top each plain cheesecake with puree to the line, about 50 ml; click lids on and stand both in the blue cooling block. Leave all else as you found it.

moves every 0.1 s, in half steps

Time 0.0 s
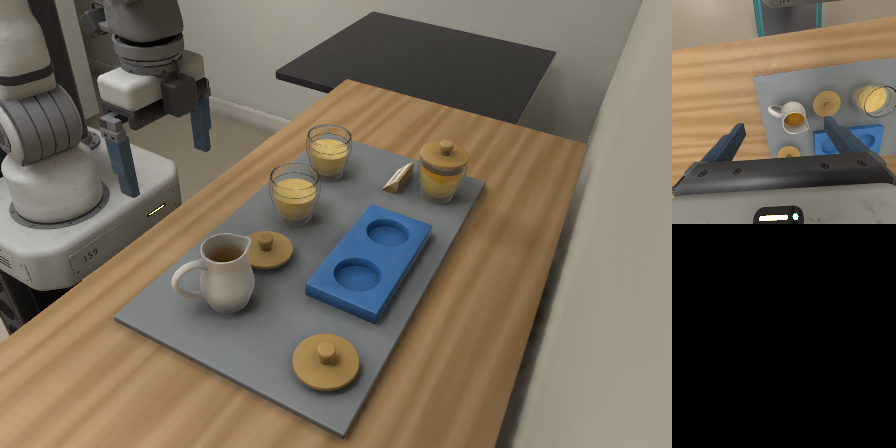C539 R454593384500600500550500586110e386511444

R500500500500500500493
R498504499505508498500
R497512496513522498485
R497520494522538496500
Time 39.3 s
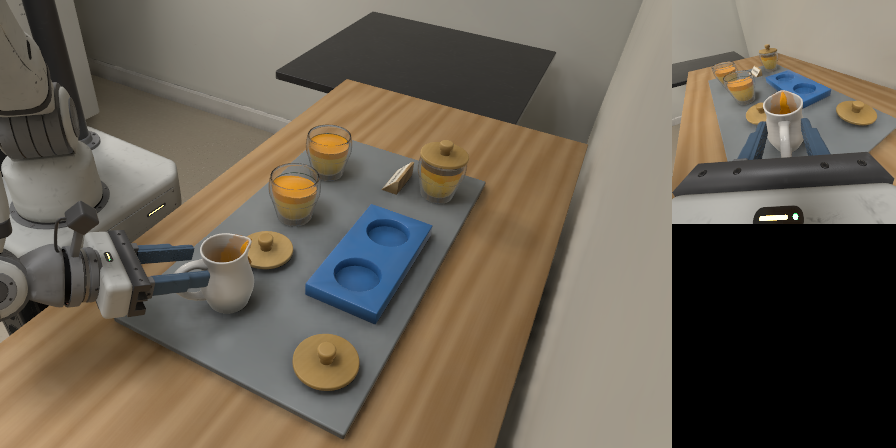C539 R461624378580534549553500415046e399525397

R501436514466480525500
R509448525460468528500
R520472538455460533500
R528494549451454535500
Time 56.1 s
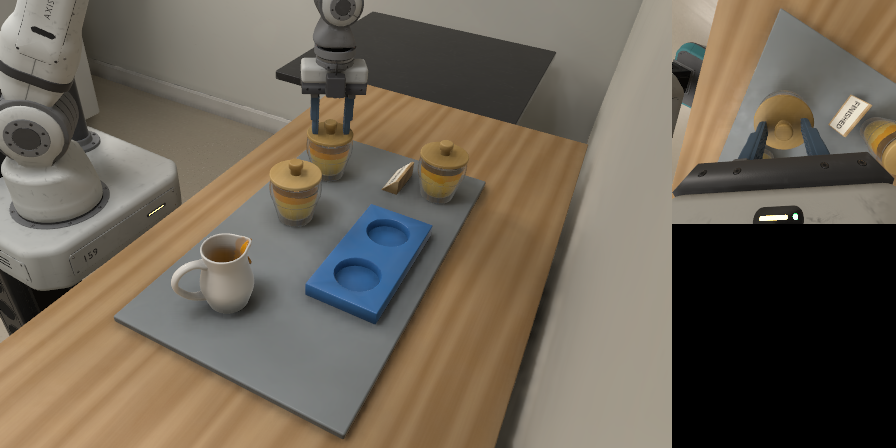C539 R505623468500600500600500509046e424520454

hold
R498500499500500500524
R500498500
R500496500
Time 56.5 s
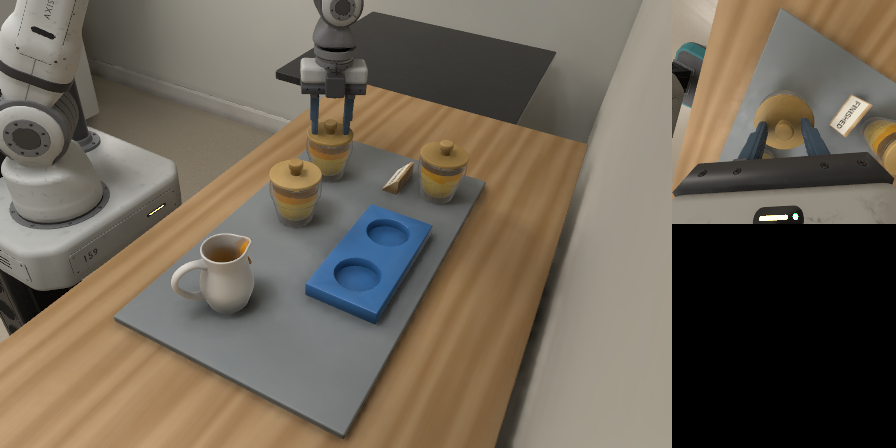C539 R505623468500600500600500509047e424520453

R499494502
R499492502500500500540
R500494500500500500540
R500498500500500500535
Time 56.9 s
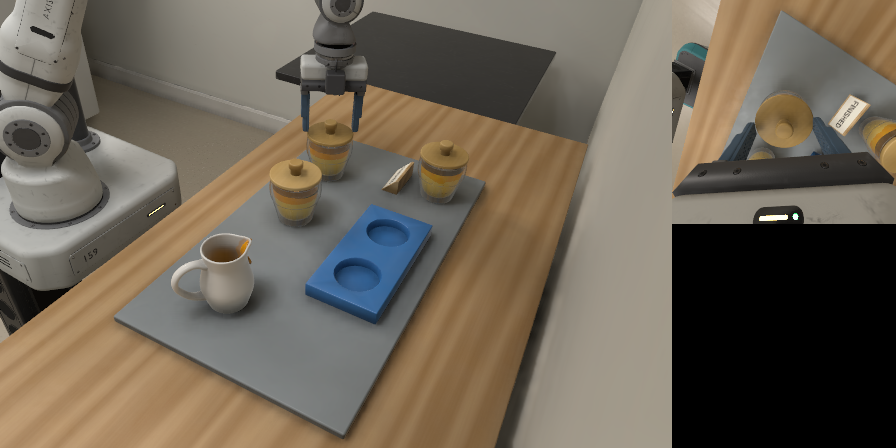C539 R505622468500600500600500509084e423519453

hold
R500500500
hold
hold
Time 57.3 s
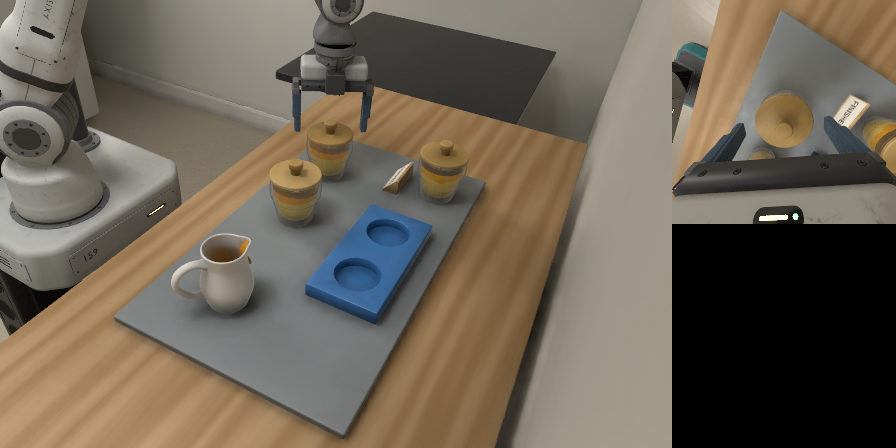C539 R505622468500600500600500509110e423519453

hold
R500510500
R498522499
R498536499
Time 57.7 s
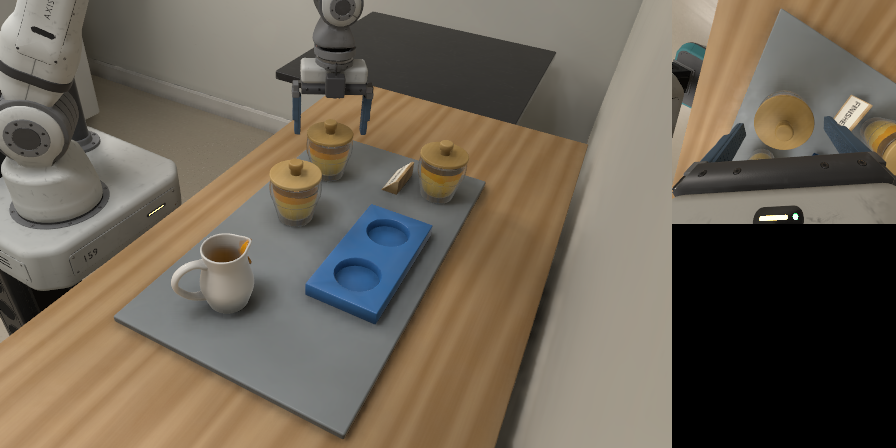C539 R505624468500600500600500509110e424520454

R498544499
R500546500
R502542501
R500530500
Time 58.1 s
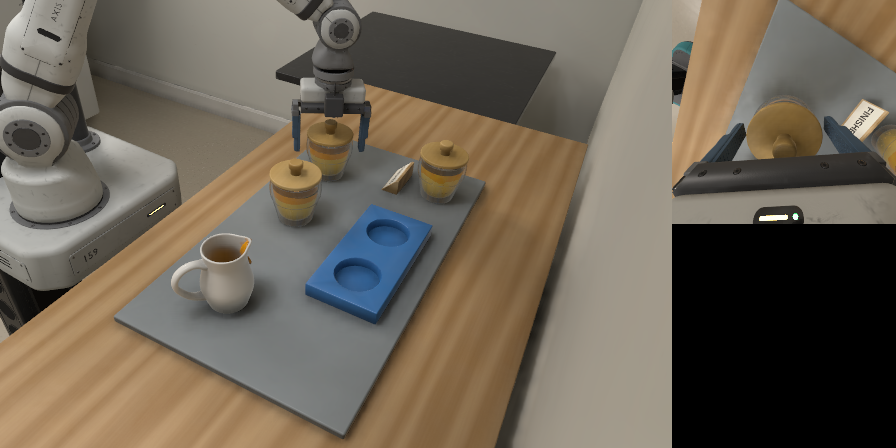C539 R505632468500600500600500509110e429522454

R500520500
hold
hold
hold
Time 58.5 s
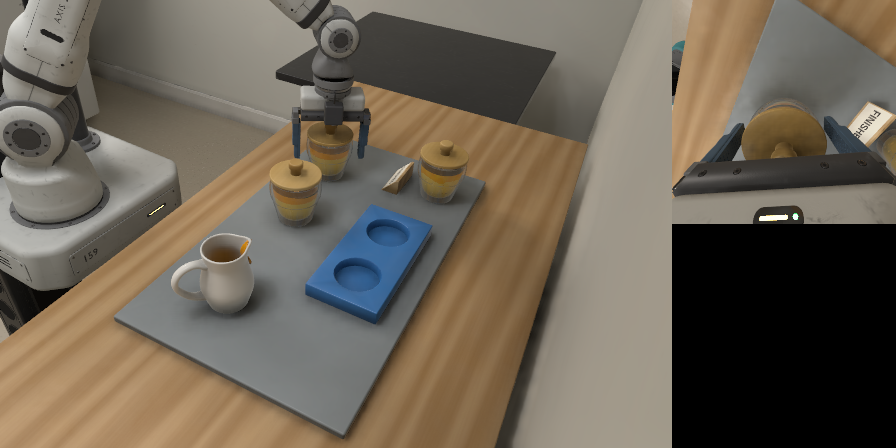C539 R505636468500600500600500509110e430523455

R498500499500500500460
R500500500500500500460
R500500500500500500460
R500500500500500500460
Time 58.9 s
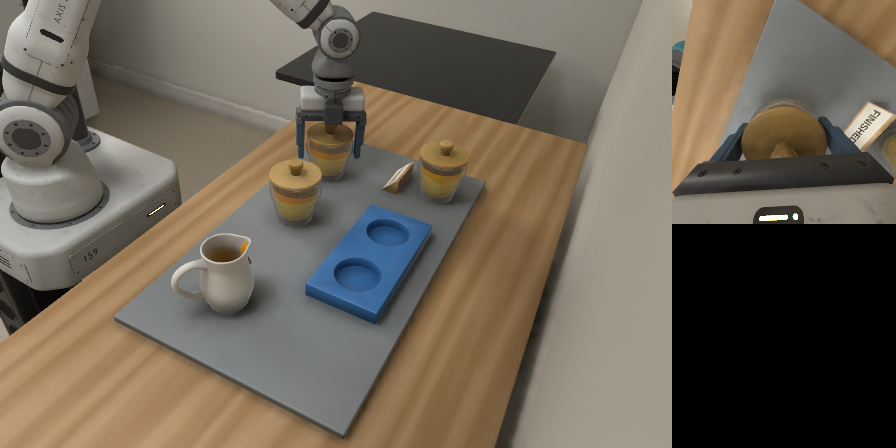C539 R505636468500600500600500509090e430523455

R500500500500500500460
R498500499500500500490
R498500499500500500490
R498500499500500500490
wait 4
R506480489
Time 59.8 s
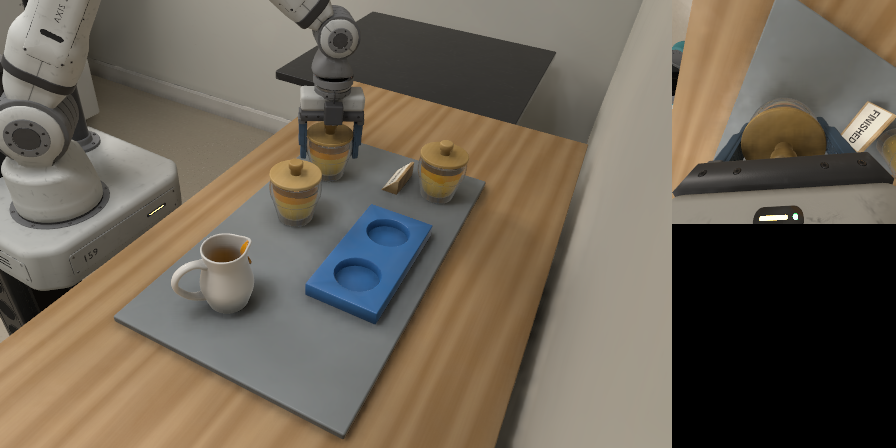C539 R505636468500600500600500509086e430523455

R514460474
R530446444
R541446415
R545458390
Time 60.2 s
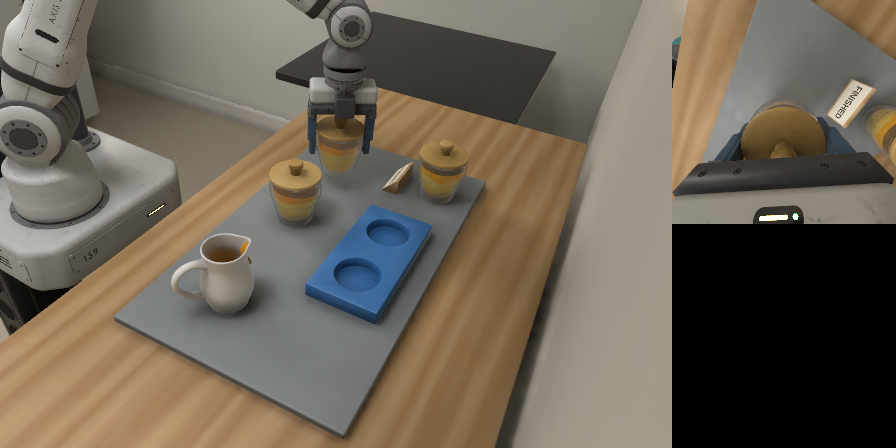C539 R510627457500600500600500509086e429522450

R543474378
R534488370
R521492368
R505494369
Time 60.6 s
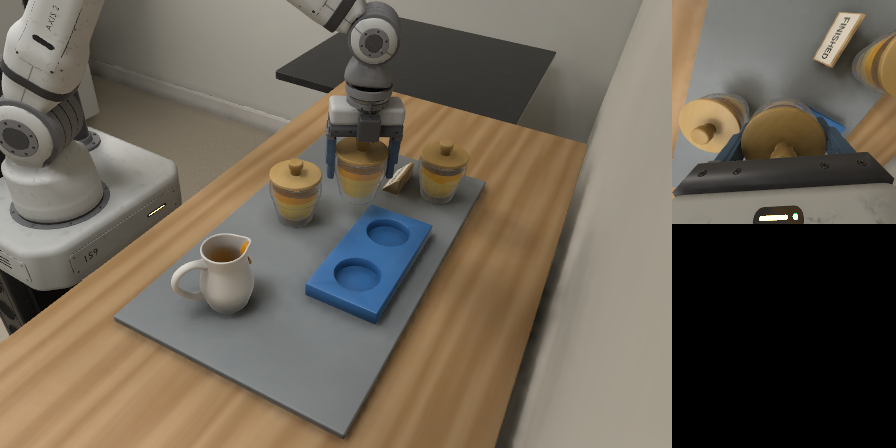C539 R517624430500600500600500509086e433524440

R491496373
R484498394
R482498424
R487498461
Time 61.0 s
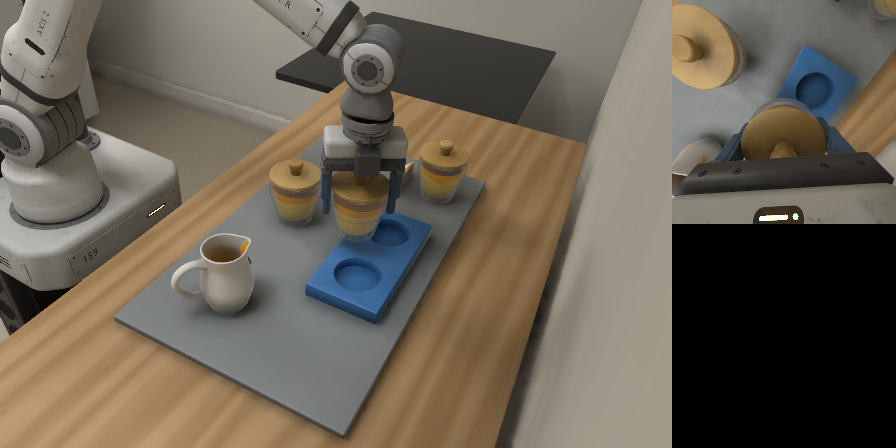C539 R515624407500600500600500509086e433525432

hold
R500498500
hold
R499498497
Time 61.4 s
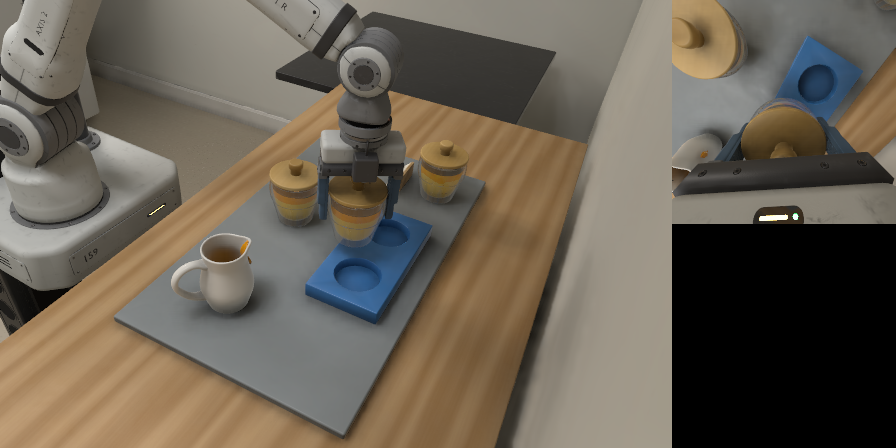C539 R514624406500600500600500509086e433525431

R500496487
R504496472
R508498456
R509504446
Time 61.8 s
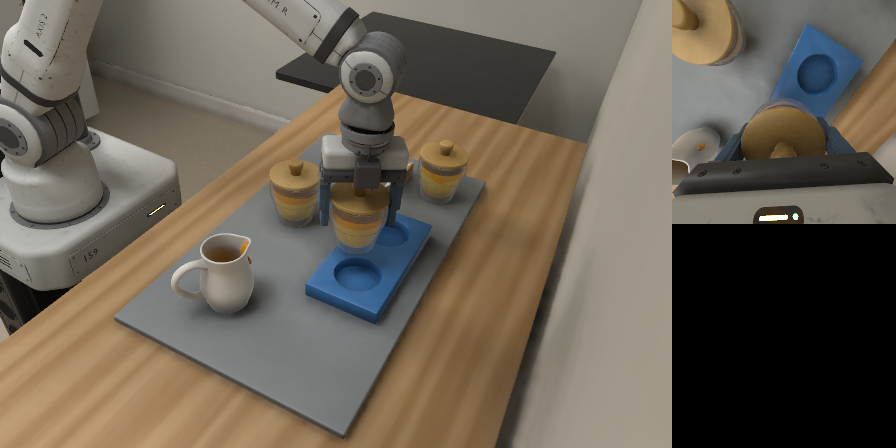C539 R515624400500600500600500509086e434526429

R507516449
R505526462
R504532480
R502530492
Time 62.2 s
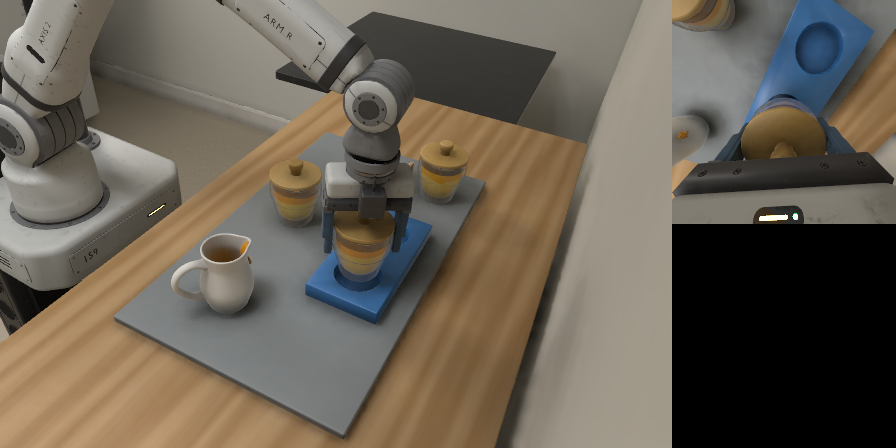C539 R516629392500600500600500509086e438530424

R498526499
R500518500
R500512500
R499508502
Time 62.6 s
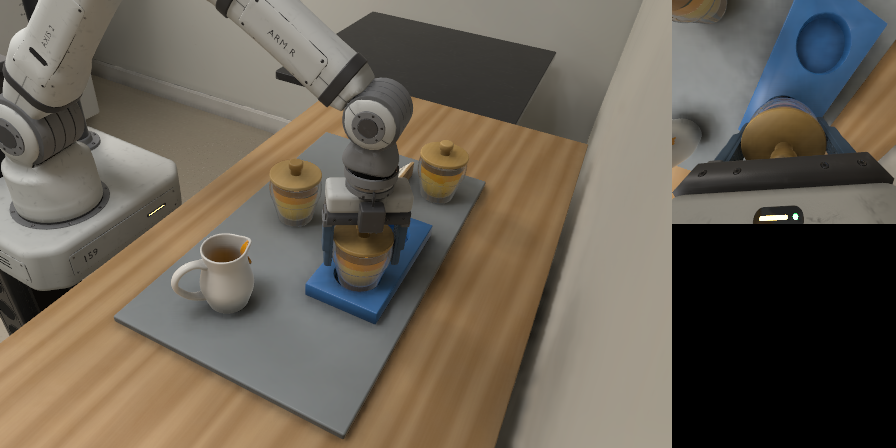C539 R516634392500600500600500509086e440531424

hold
R500500500
R500500500
hold
R500502500500500500524
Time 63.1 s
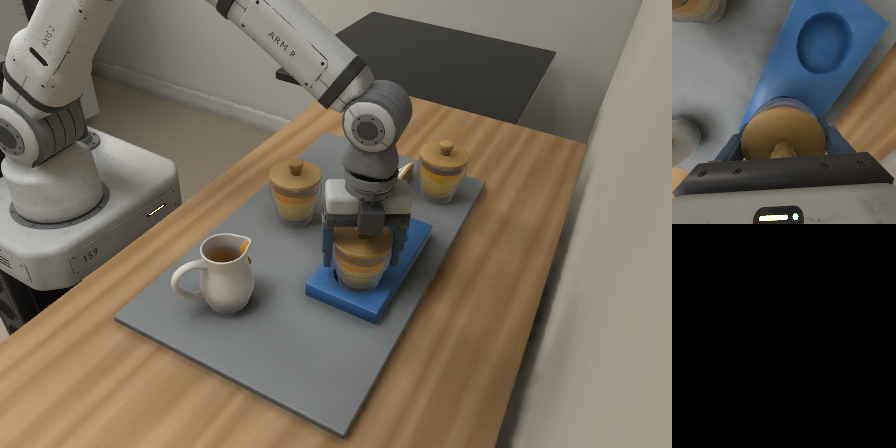C539 R516634392500600500600500509086e440531424

hold
hold
hold
hold
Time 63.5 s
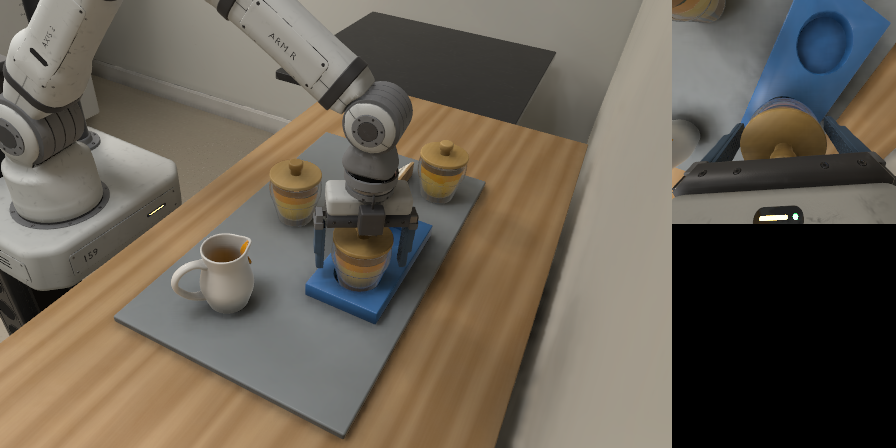C539 R516635392500600500600500509110e440531423

hold
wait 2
R497482514
R494462528
R489442551
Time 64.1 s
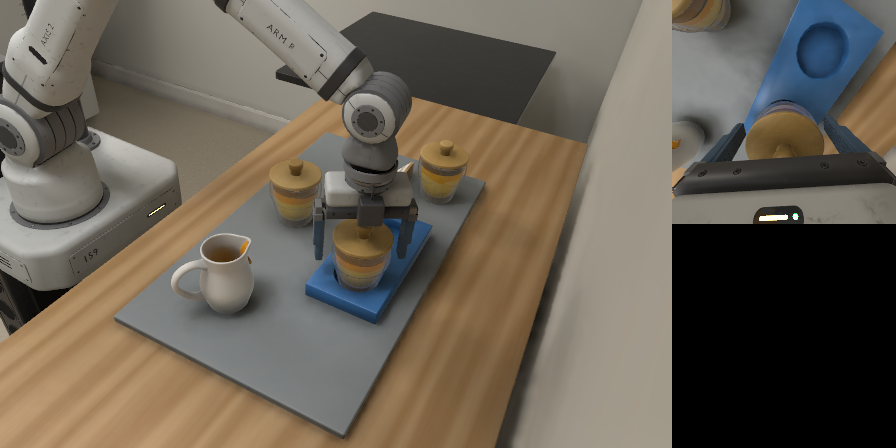C539 R516631395500600500600500509110e438529425

R483434566
R472436581
R461446588
R450462589
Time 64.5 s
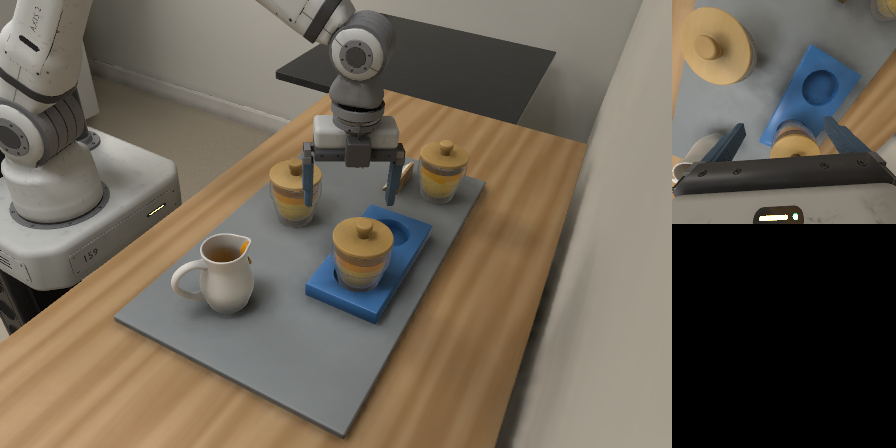C539 R510618411500600499600500509110e428522434

R440476586
R430494578
R428508570
R437514554
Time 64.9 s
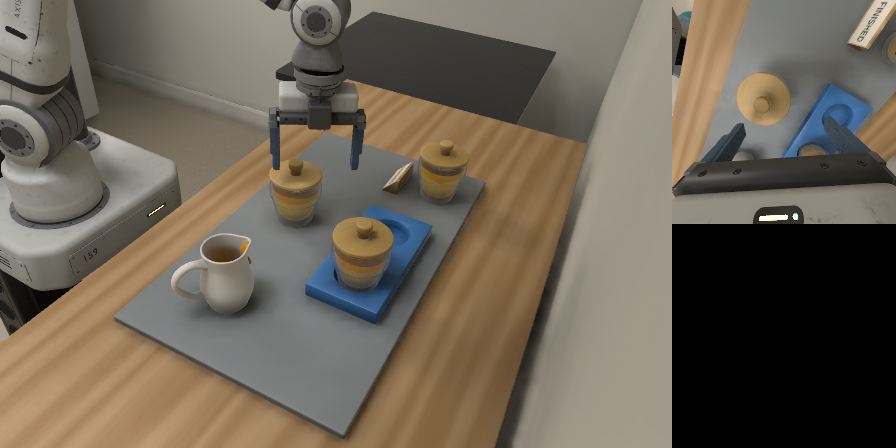C539 R497616428500600499600500509110e414516441

R453514536
R474510518
hold
hold
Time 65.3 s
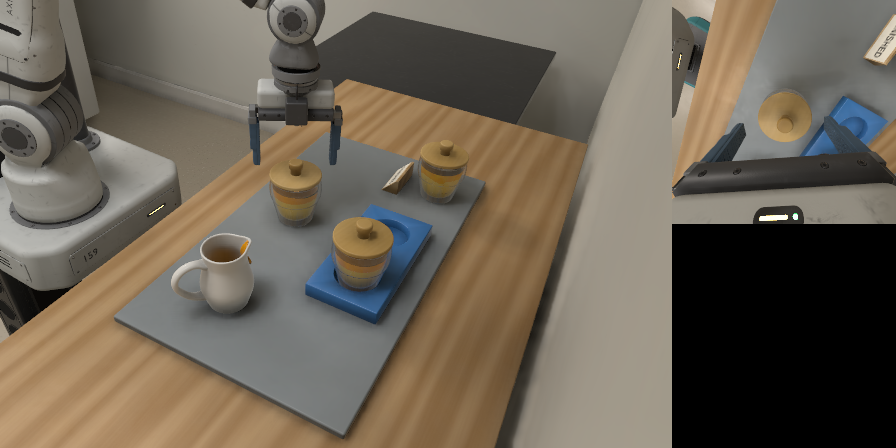C539 R490618433500600500600500509110e409514443

hold
R500512500
R501528498
R501546498
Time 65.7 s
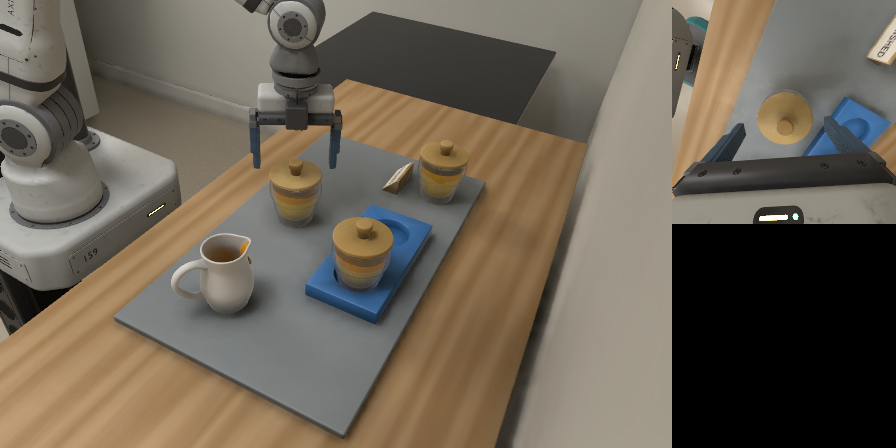C539 R490621433500600500600500509110e410515443

R501558498
R500558500
R500552500
R500538500
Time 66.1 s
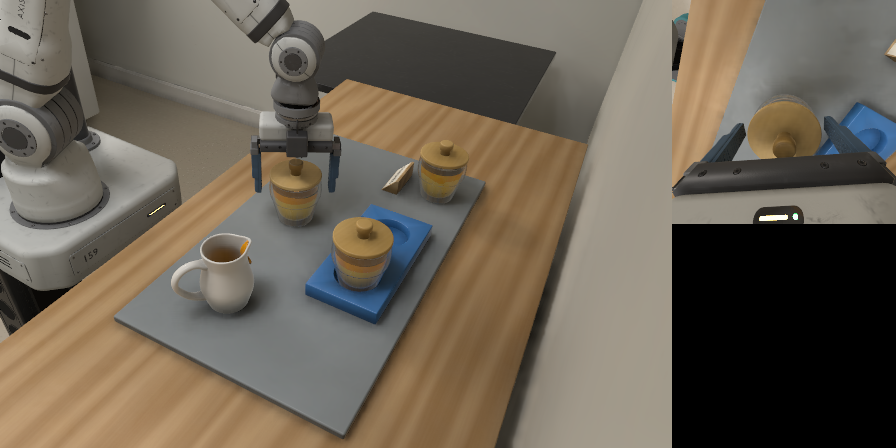C539 R490633432500600500600500509110e417517442

R500526500
hold
R500502500
R500500500
R500500500500500500460
R500500500500500500460
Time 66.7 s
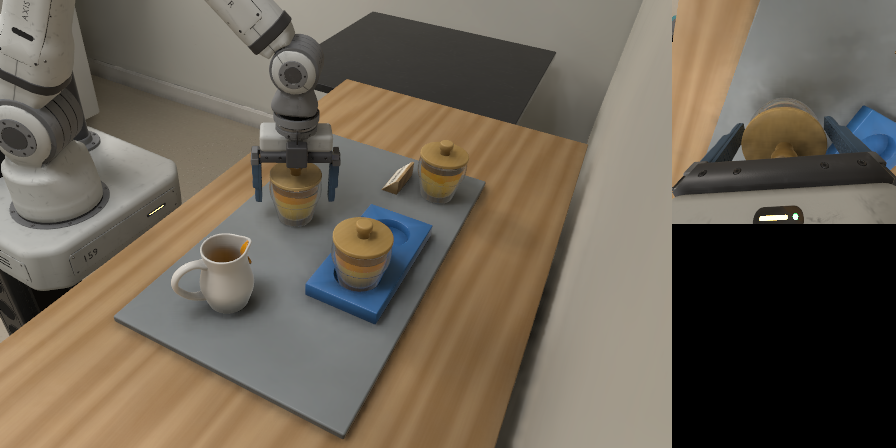C539 R491636432500600500600500509110e419518442

R500500500500500500460
hold
R500500500500500500460
R500498500500500500460
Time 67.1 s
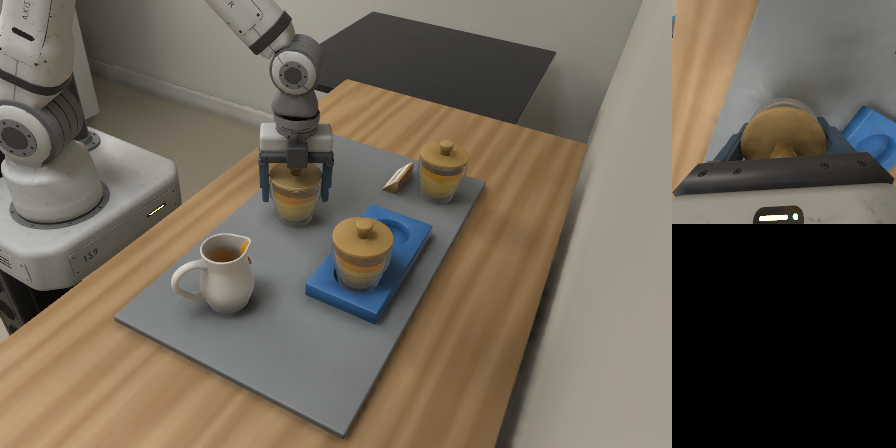C539 R491636432500600500600500509088e419518442

R500498500500500500490
R500498500500500500490
R500498500500500500490
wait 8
R509482496
R526468489
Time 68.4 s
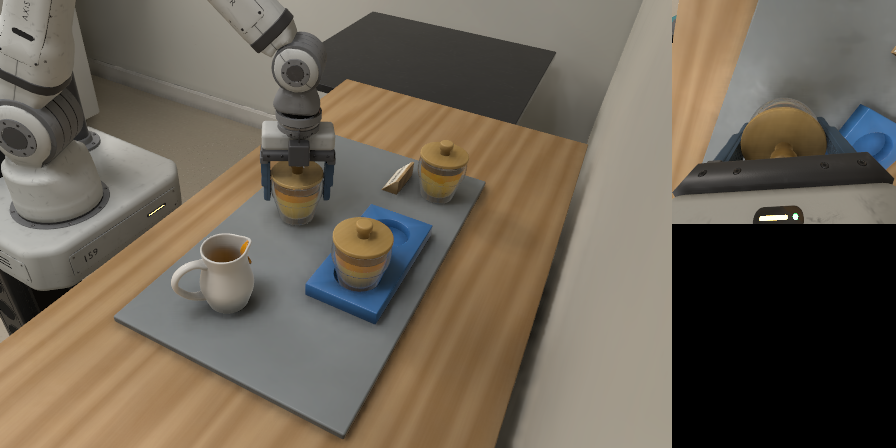C539 R492634432500600500600500509087e419518442

R553458478
R577456471
R597460464
R603470460
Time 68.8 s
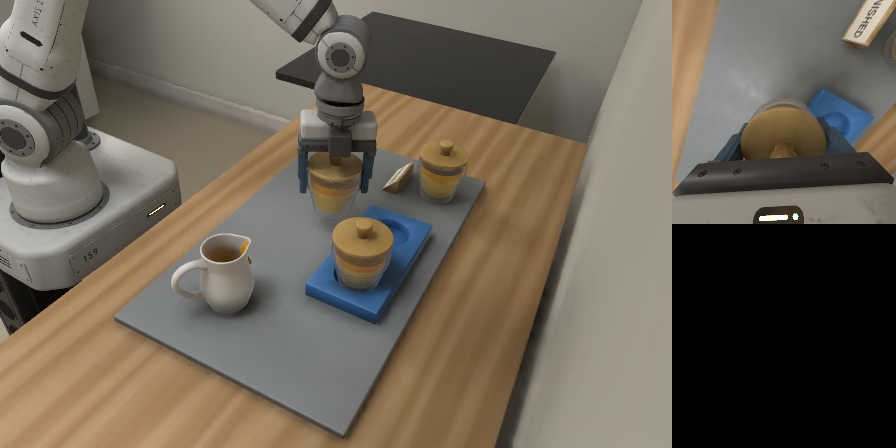C539 R509626425499600500600501509087e427521439

R603480460
R598490462
R577504471
R552520480
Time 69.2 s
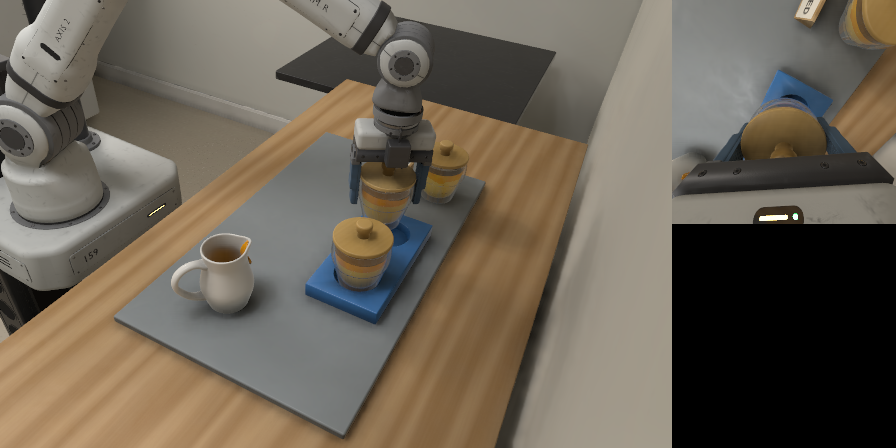C539 R527626418499600500600501509087e442530435

R525528491
R508530498
R500526500
R497520501
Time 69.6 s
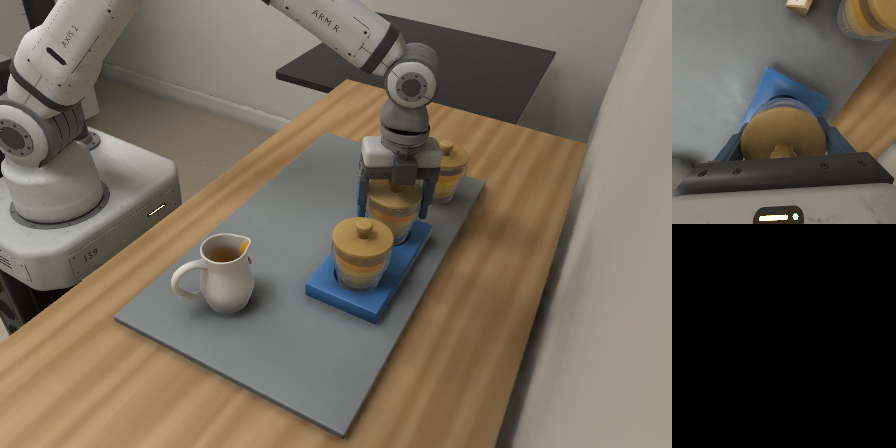C539 R529632417499600500600501509087e446534434

R499514502
R499508502
hold
R498498499
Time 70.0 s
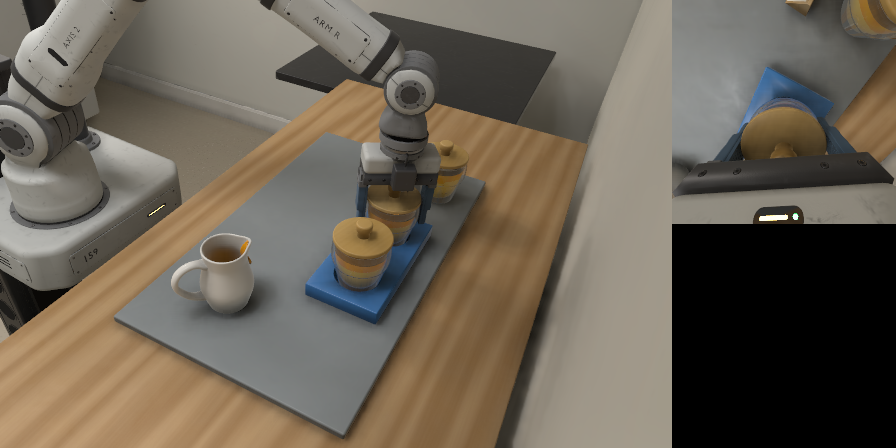C539 R529635417499600500600501509087e447534434

hold
hold
R500498500501500498523
hold
R500498500500500500500
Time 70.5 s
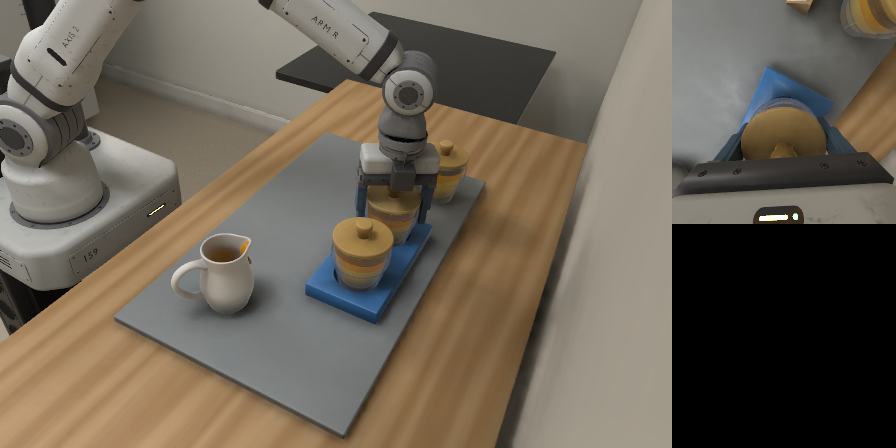C539 R529634417500600500600500509092e447534434

R500500500
hold
hold
R498496504
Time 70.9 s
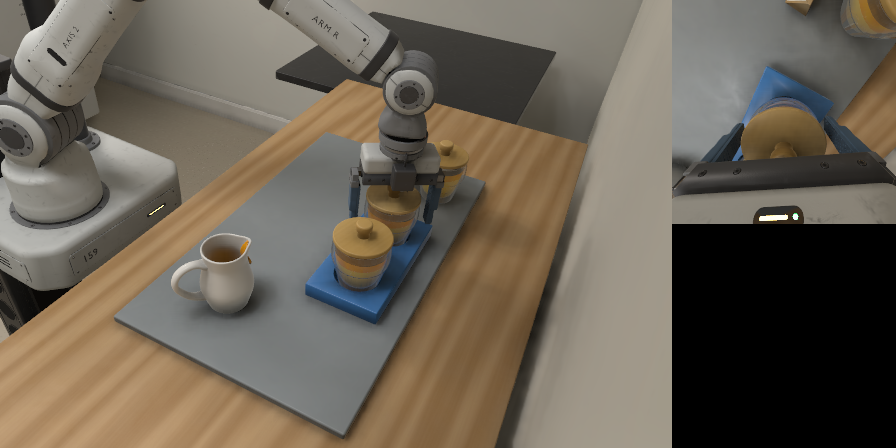C539 R529634417500600500600500509110e447534434

R497480514
R495458531
R490436552
R485424569
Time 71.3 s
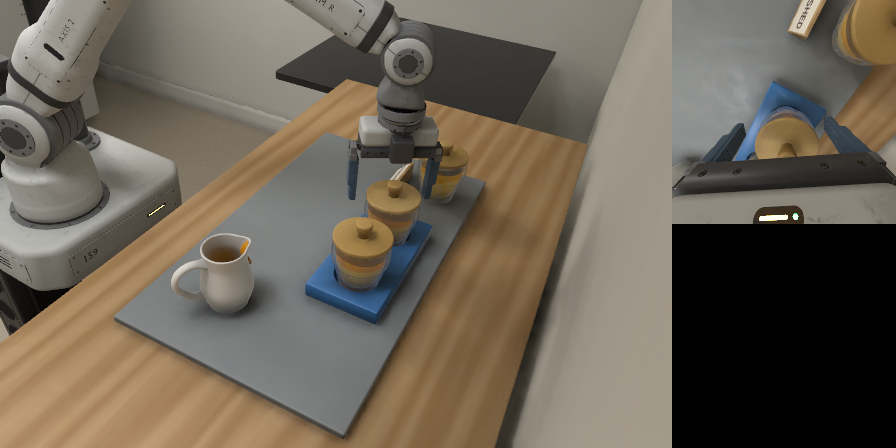C539 R528625425500600500600500509110e443531437

R478420583
R469424588
R456434585
R448444579
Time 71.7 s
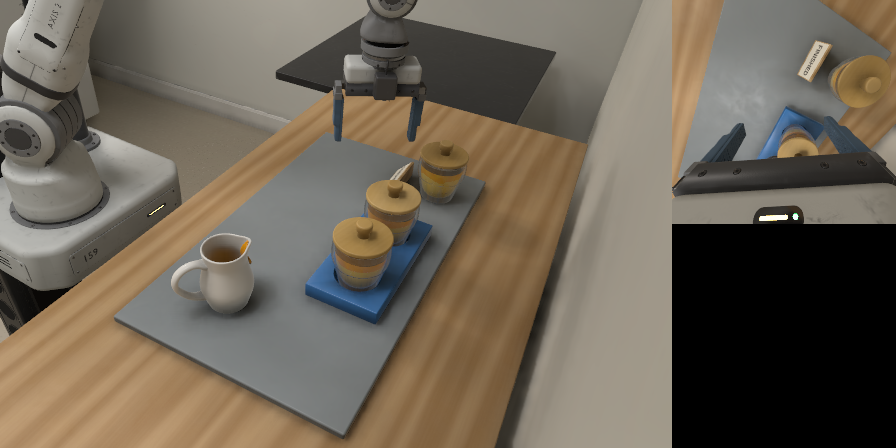C539 R521609443500600500600500509110e433524445

R448460563
R457474543
R475488521
R492496507
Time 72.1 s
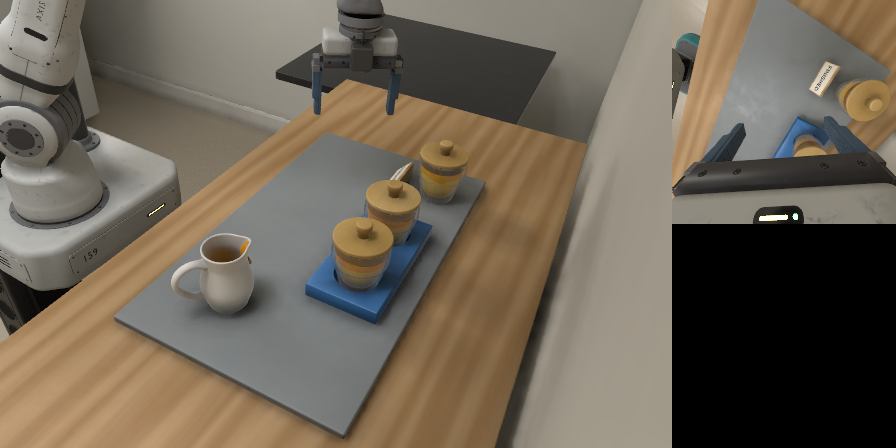C539 R513604451500600500600500509110e424519448

hold
hold
hold
hold
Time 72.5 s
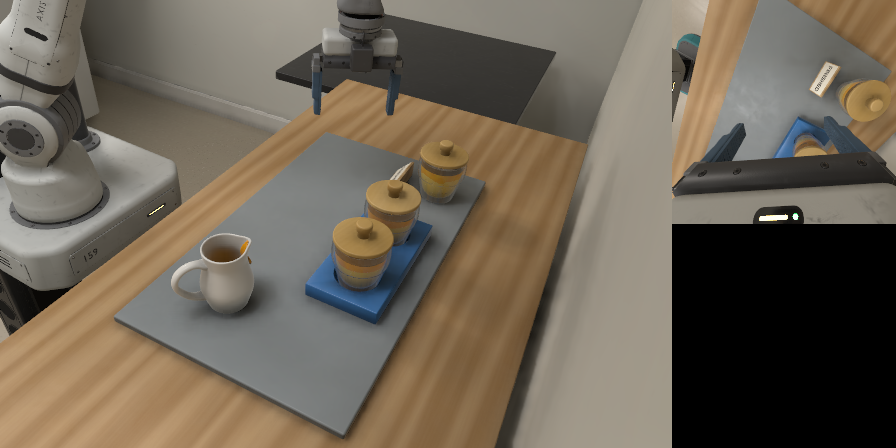C539 R514605451500600500600500509110e424519448

hold
hold
hold
hold
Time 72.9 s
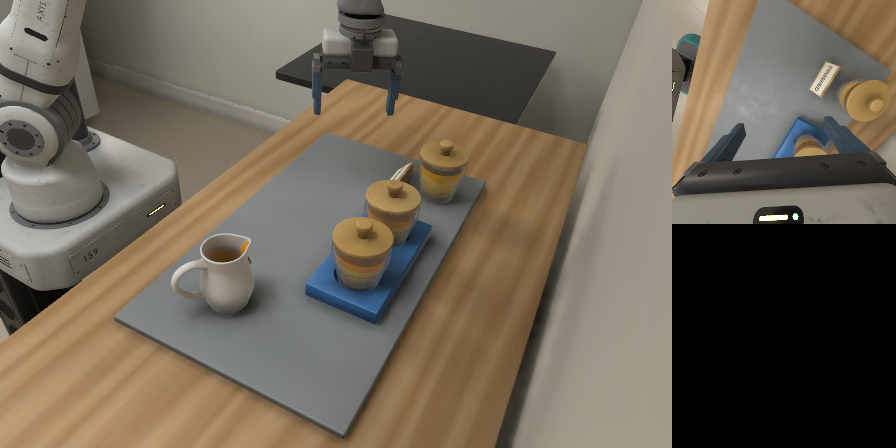C539 R514605451500600500600500509110e424519448

done
